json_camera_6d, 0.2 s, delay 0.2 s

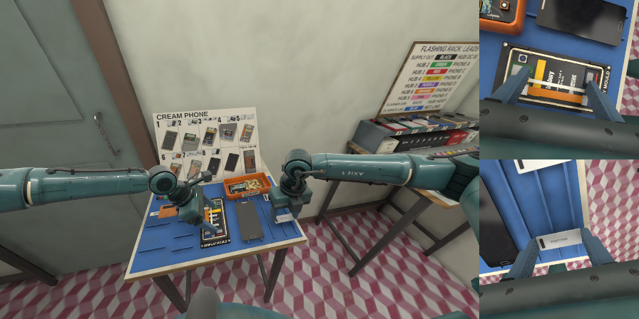R 143 182 512, 0 82 57, 98 -11 17, 65. L -90 183 519, 50 64 59, 20 57 -80, 86. Base. Camera 477, 0 -82 -58
{"right": {"position": [0.143, 0.182, 0.512], "rotation": [-0.205, -0.560, 0.803, 0.979, -0.114, 0.170], "gripper": 0.065}, "left": {"position": [-0.090, 0.183, 0.519], "rotation": [0.843, -0.514, -0.157, 0.201, 0.572, -0.795], "gripper": 0.086}, "base": [0.000, 0.000, 0.000]}

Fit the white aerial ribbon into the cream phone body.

{"right": {"position": [0.143, 0.182, 0.512], "rotation": [-0.203, -0.560, 0.803, 0.979, -0.114, 0.168], "gripper": 0.063}, "left": {"position": [-0.092, 0.191, 0.522], "rotation": [0.847, -0.510, -0.147, 0.202, 0.567, -0.799], "gripper": 0.086}, "base": [0.000, 0.000, 0.000]}
